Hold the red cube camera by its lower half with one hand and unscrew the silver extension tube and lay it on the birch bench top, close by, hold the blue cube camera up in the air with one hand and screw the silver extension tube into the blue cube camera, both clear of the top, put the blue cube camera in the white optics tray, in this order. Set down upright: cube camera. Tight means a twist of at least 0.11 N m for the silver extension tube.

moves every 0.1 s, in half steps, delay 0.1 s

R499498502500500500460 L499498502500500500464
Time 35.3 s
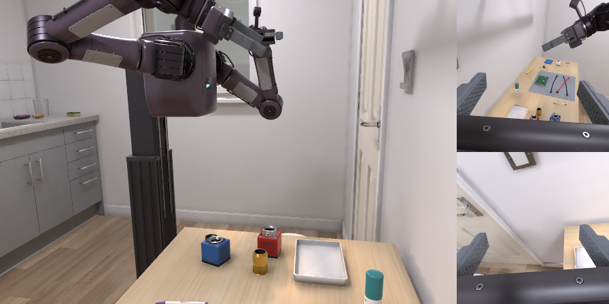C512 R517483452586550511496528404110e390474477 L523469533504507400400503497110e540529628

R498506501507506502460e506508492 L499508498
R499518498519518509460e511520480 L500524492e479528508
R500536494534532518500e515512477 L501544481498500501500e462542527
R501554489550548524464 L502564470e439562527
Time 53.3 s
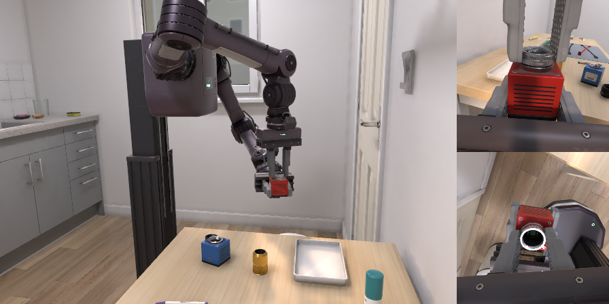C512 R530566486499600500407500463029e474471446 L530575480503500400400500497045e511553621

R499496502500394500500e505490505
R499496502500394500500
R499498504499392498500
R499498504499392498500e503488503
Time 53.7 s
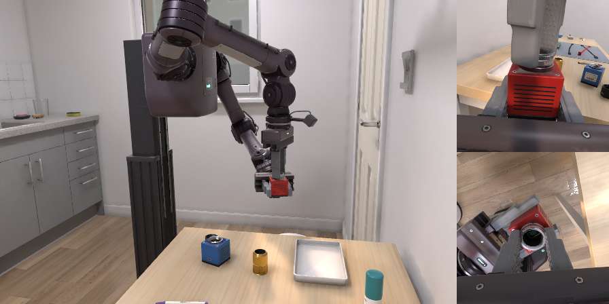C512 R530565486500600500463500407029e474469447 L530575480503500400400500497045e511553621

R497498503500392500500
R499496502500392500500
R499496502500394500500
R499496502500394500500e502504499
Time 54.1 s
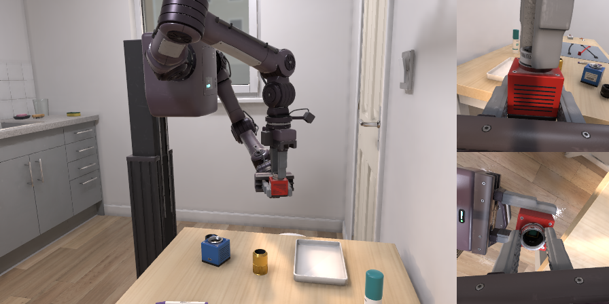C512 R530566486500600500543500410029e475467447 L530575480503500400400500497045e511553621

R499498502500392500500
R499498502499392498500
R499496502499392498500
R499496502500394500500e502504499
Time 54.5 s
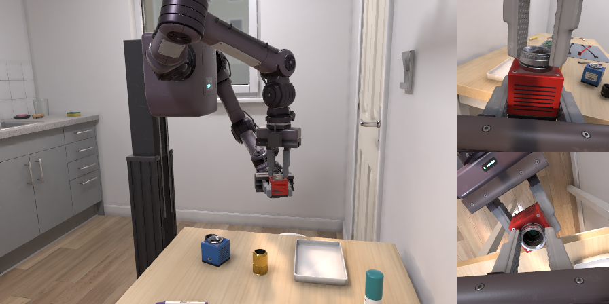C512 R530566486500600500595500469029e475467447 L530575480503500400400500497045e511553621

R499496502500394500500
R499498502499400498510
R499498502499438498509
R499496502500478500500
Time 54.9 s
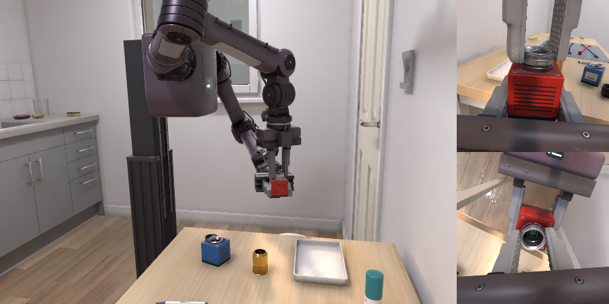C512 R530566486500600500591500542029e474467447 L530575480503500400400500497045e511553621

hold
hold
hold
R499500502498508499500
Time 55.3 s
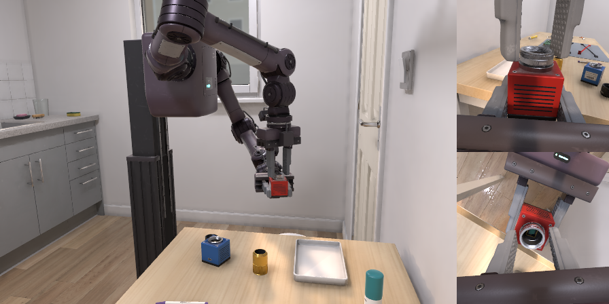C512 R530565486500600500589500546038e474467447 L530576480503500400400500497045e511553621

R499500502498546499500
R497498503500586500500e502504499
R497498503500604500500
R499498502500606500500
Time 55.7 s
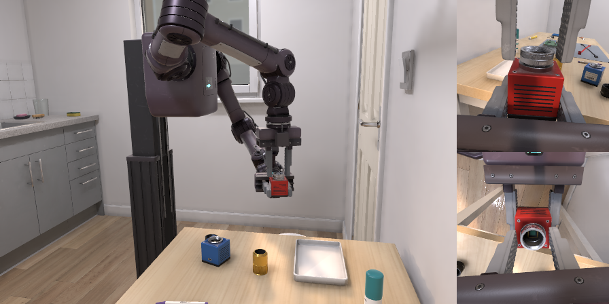C512 R530565486500600500600500504038e475468447 L530575479503500400400500497045e511553621

R499498502500608500500
R499498502499608498500e502506501
R498498501499608498500
R499498502500608500500
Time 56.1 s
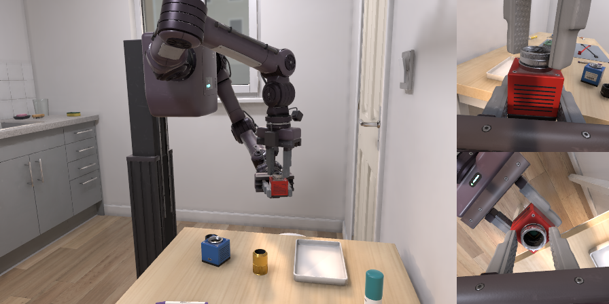C512 R530565486500600500571500430038e474470446 L530576479503500400400500497045e511553621

R499498502500606500500
R499498502500606500500e502506499
R499498502500606500500
R499498502500608500500
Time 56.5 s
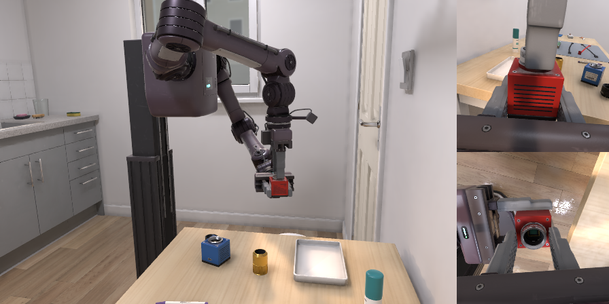C512 R530565486500600500498500400038e474472446 L530576479503500400400500497045e511553621

R497498503500608500500e502504501
R496498501498608501500
R499496502498606501500
R499498502500606500500
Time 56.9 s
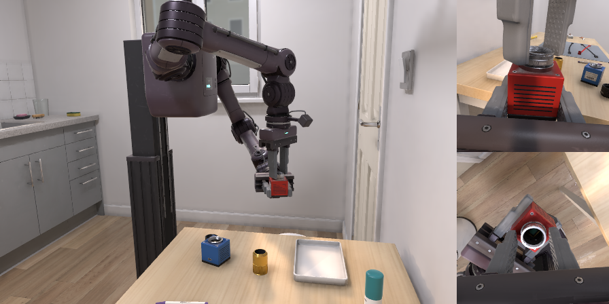C512 R530565486500600500425500433038e473473446 L530576479503500400400500497045e511553621

R501498502499608498500e499504498
R499498502500608500500
R499498502500606500500
R497500503500606500500e502500501
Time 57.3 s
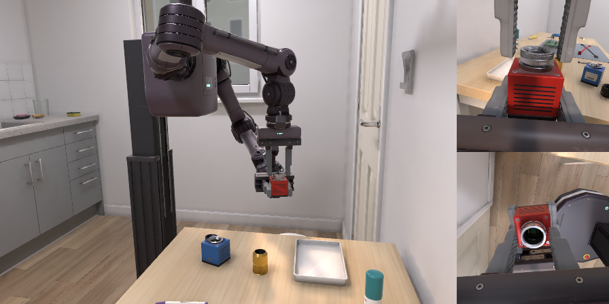C512 R530565486500600500402500518038e473475445 L530576479503500400400500497045e511553621

R499498502500608500500e505486505
R499496502500608500500
R499496502500608500500
R499498502500606500500e504504501
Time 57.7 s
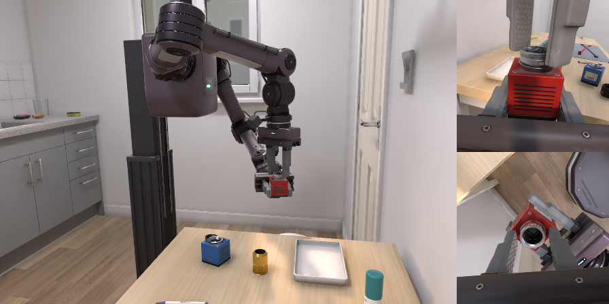C512 R530565486500600500446500584038e473475445 L530576480503500400400500497045e511553621

R499498502500606500500
R499498502500608500462
R497500503500608500500e505504503
R499498502500600500500
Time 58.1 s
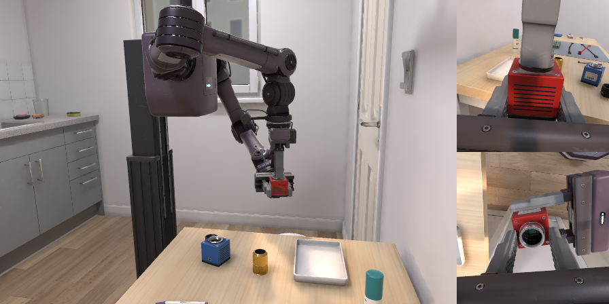C512 R530565486500600500515500599038e473475445 L530576479503500400400500497045e511553621

R499498502500562500500
hold
R499498502500502500500
hold
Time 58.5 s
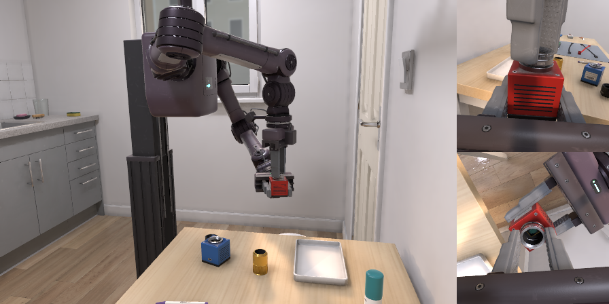C512 R530565486500600500550500587029e473476445 L530576480503500400400500497045e511553621

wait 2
R499498504500456500500
R499498504500410500500
R497498503500394500500e500492500
R497498503500392500500
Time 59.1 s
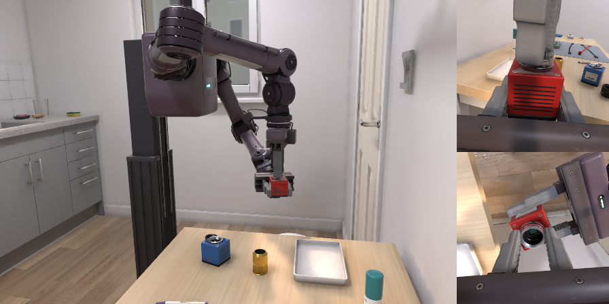C512 R530565486500600500519500598029e473476445 L530576480503500400400499497045e511553621

R499498502500392500500
R499498502500394500500e502492501
R499498502500392500500
R499498502498392501500
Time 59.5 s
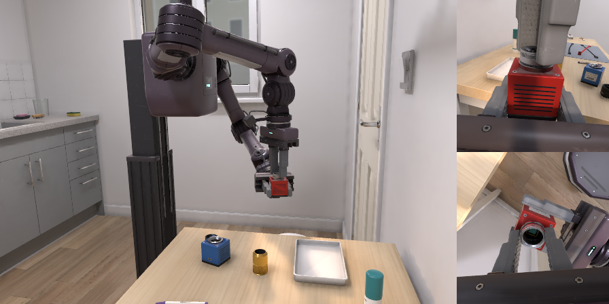C512 R530565486500600500442500581029e473474445 L530576480503500400400500497045e511553621

R499498502498394501500e510490506
R499498502500392500500
R499498502500392500500
R497498503500394500500e502492501
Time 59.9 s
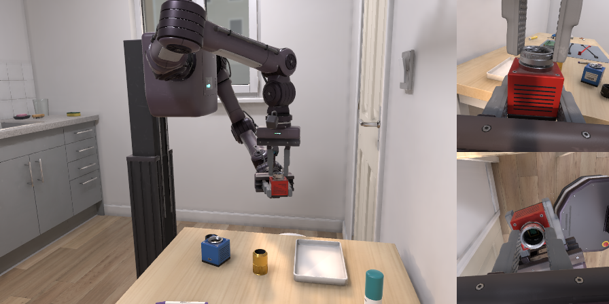C512 R530565486499600500400499503029e474472446 L530576480503500400400500497045e511553621

R499498502500392500500
R499498502500392500500
R499498502500392500500e502492501
R499498502500392500500
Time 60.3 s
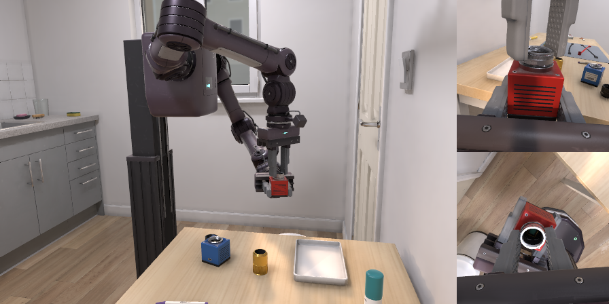C512 R530565486500600500430500429029e474471446 L530576480503500400400499497045e511553621

R499498504499394498500e505488505
R499498502499394498500
R499496502500392500500
R499498502500392500500e505490505
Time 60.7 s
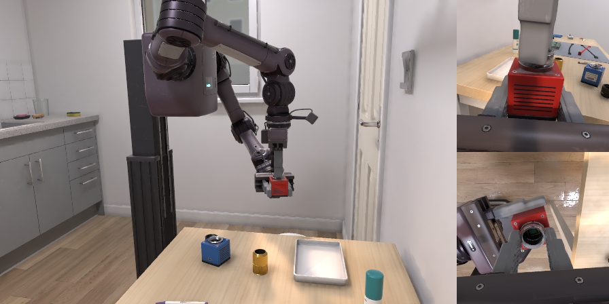C512 R530565486500600500493500400029e474469446 L530575480503500400400500497045e511553621

R499498502500392500500
R499498502498394501500
R499498502499394498500e506488507
R499498502499392498500
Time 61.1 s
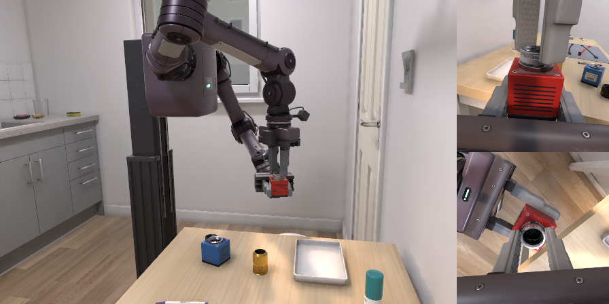C512 R530565486499600500575500434029e475466447 L530575480503500400400500497045e511553621

R499496502499392498500e499508498
R499498502500392500500
R499498502500394500500
R499498504499400498510
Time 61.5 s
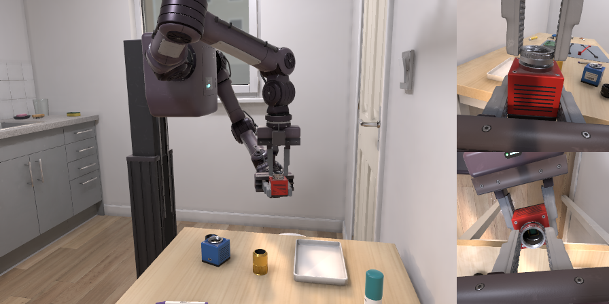C512 R530565486499600500600501499029e474467447 L530575480503500400400500497045e511553621

R499498504499438498509
R499496504500478500500
hold
R498498501500508500500
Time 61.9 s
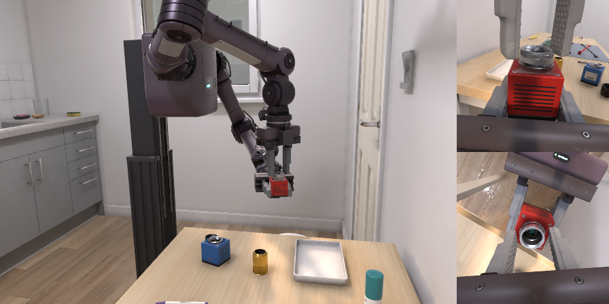C512 R530565487500600500589500546039e475466447 L530576480503500400400500497045e511553621

R498500501500546500500e502498501
R499500502500586500500
R499498502500604500500
R497498503500608500500
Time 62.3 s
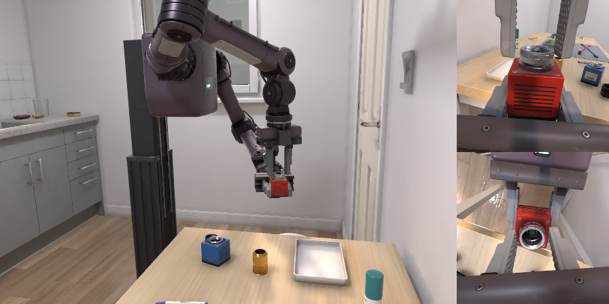C512 R530565486500600500599500514038e475466447 L530576479503500400400500497045e511553621

R497498503498608501500
R499498502498606501500e501504498
R499500502499606498500
R499498502499608498500
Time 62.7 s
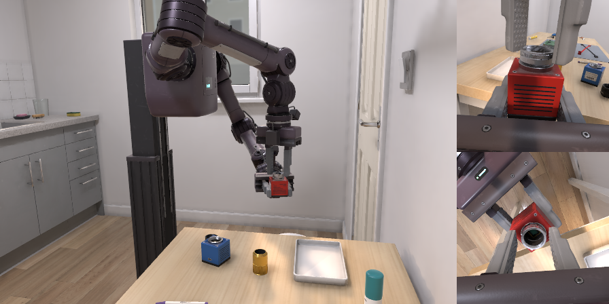C512 R530565486499600500578500437038e474469447 L530576479503500400400500497045e511553621

R498498501500608500500e499506498
R499498502500606500500
R499498502498606501500
R499500502500608500500e504508501
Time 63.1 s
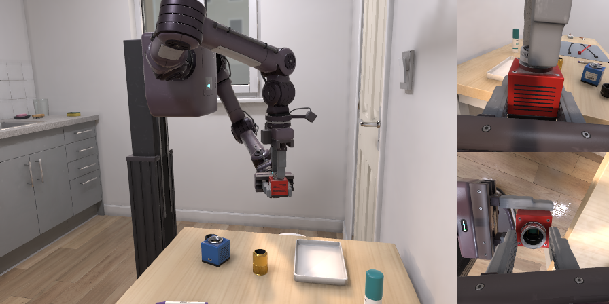C512 R530565486500600500508500400038e474471446 L530576479503500400400500497045e511553621

R499500502500608500500
R499498502500608500500
R499498502500606500500e499504498
R499498502500606500500
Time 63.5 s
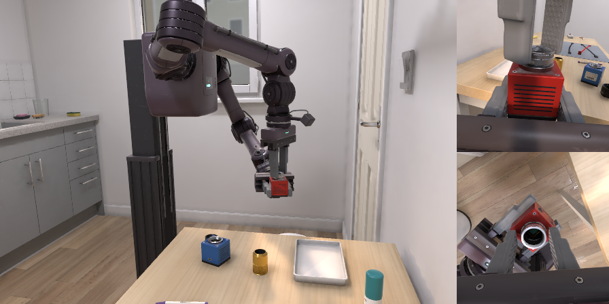C512 R530565486500600500433500426038e473473446 L530576479503500400400500497045e511553621

R499498502498608501500
R499498502498608501500
R499498502500606500500e502500501
R497498503500606500500
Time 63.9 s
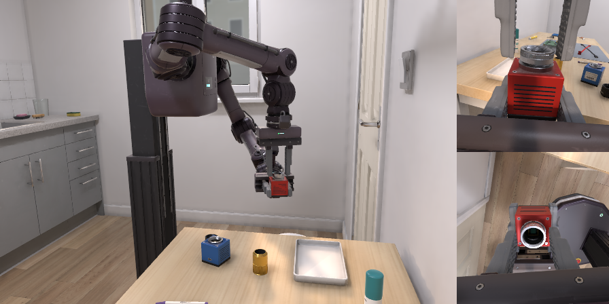C512 R530565486500600500400500498038e474474445 L530576479503500400400500497045e511553621

R497498503500608500500
R499500502500608500500e502494501
R499500502498606501500
R499498502498606501500e504498501
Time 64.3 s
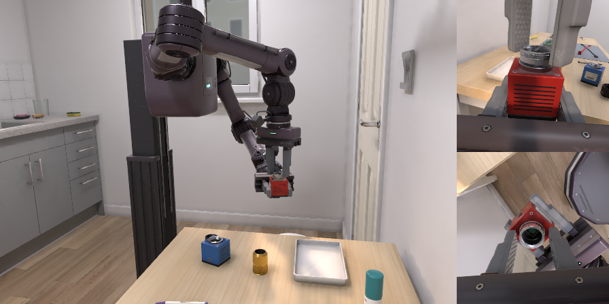C512 R530565486500600500430500572038e473474445 L530576479503500400400500497045e511553621

R499498502500608500500
R498498501500608500462
R498498501500608500500e499506498
R499498502499600498500
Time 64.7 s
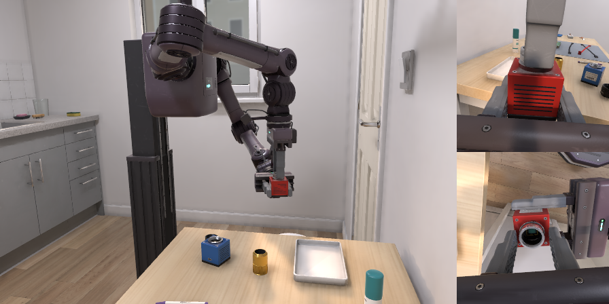C512 R530565486500600500504500600038e473475445 L530576480503500400400500497045e511553621

R499498504500562500500
hold
R499498504500502500500
hold
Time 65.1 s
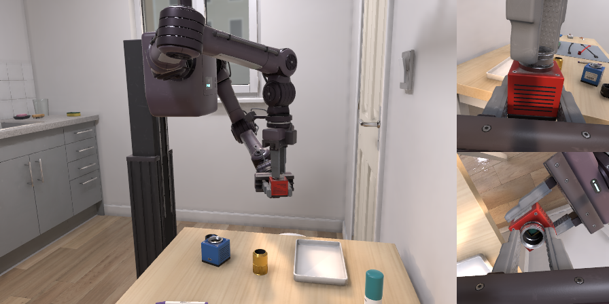C512 R530565486500600500550500586029e473476445 L530576480503500400400500497045e511553621

hold
hold
R497498503500454500500
R499498502500410500500e500490500
R499498502500394500500
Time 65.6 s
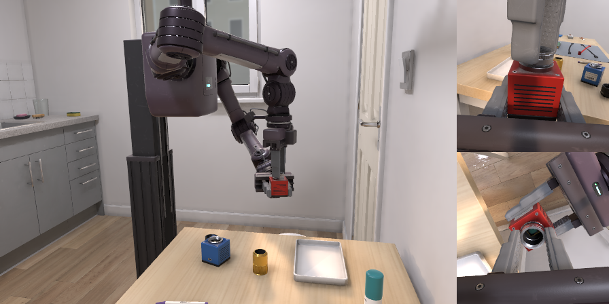C512 R530565486500600500538500593029e473476445 L530576480503500400400500497045e511553621

R499498502500394500500
R497498503500394500500e505492505
R499498502500392500500
R499498502500392500500
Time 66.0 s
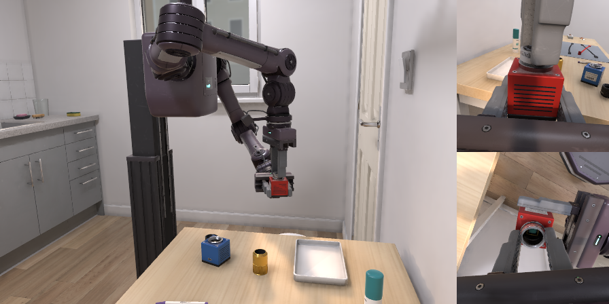C512 R530565486500600500459500591029e473474445 L530576480503500400400500497045e511553621

R499498502500394500500e505492503
R499498502500394500500
R499498502498392501500
R499498502498392499500e505490503
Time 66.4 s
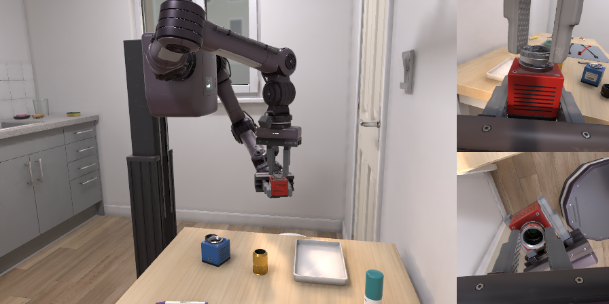C512 R530565486500600500403499523029e474472446 L530576480503500400400500497045e511553621

R499498502499392498500
R499498502500392500500
R499498502500392500500e505488505
R499498502500394500500
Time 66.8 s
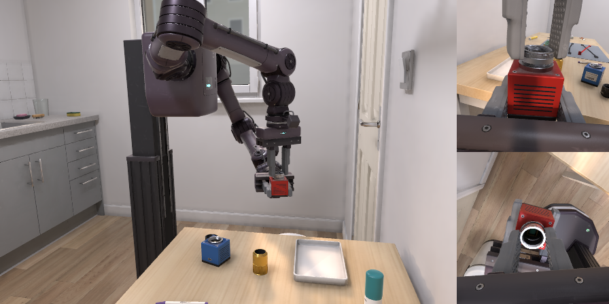C512 R530565486500600500411500454029e474471446 L530576480503500400400500497045e511553621

R499498502500394500500
R499498502500392500500
R499498502499392498500e503490503
R499498502499392498500
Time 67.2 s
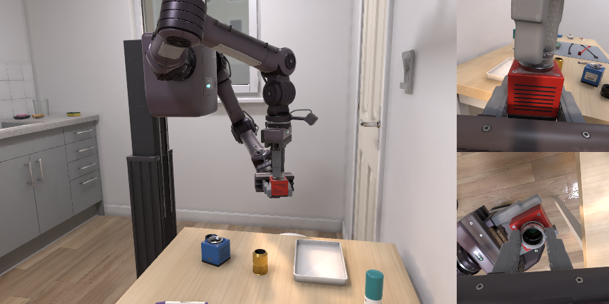C512 R530565486499600500473500404029e474469447 L530575480503500400400499497045e511553621

R499498502500392500500
R499498502498394501500e508488506
R499498502500394500500
R499498504499392498500
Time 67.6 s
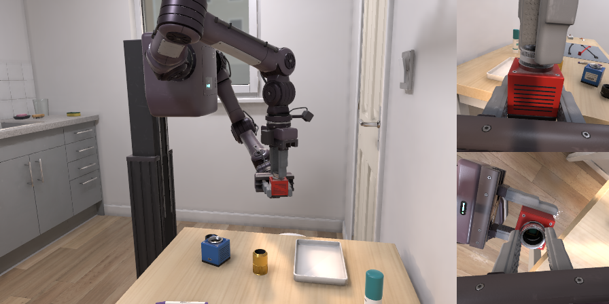C512 R530565486500600500551500414029e474467447 L530576480503500400400500497045e511553621

R499498504499392498500e501508498
R499498502500392500500
R499498502500392500500
R499498502499394498500e504488505
